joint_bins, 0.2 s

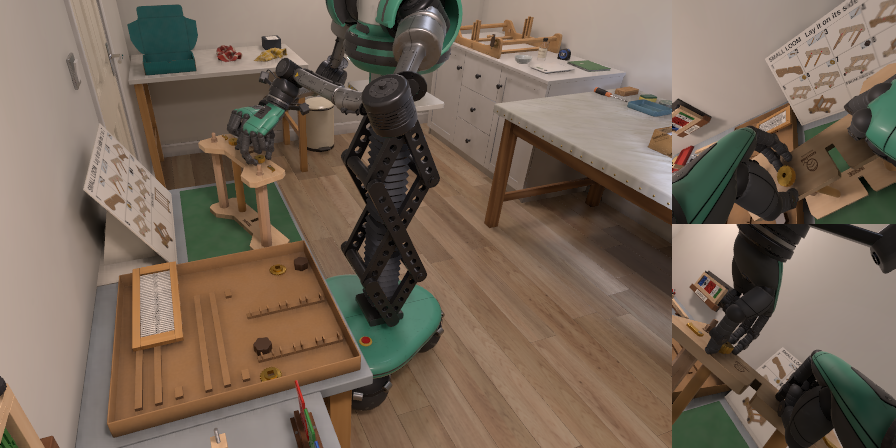R joints 6 25 -45 115 -15 -29 37, 438 43 239, 54 35 -77, 64 42 64, 0, tips 21 44 80, 17 51 125, 6 44 74, -10 41 66, -22 39 59. L joints 54 51 -75 127 27 -94 92, 402 149 247, 0 1 -100, -93 -37 0, 31, tips 13 -23 124, 25 -73 126, 5 -66 125, -10 -42 58, -22 -40 53. Torso joints 435. Base. Camera 565 1252 750, -27 -80 -54, -95 32 0

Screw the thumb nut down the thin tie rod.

128 128 128 128 128 128 128 0 128 128 128 128 128 128 128 128 128 128 128 128 128 128 128 130 132 127 130 130 137 119 43 128 132 128 128 130 127 128 127 129 128 128 128 128 128 128 128 128 128 128
